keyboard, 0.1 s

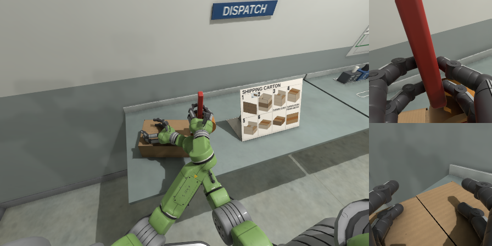R -181 569 516, -84 15 53, 53 0 85, 81, tips 19 -48 147, 18 49 147, -18 46 146, -18 -47 147. L 67 439 515, 2 1 100, 97 23 -2, 16, tips 19 13 145, 18 -19 146, -18 -10 144, -18 23 147. Base. Camera 698, 0 72 70, 100 0 0

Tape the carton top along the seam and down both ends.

R> x1 ring 0 -1 -1 L> j1 x15 middle 0 -2 1
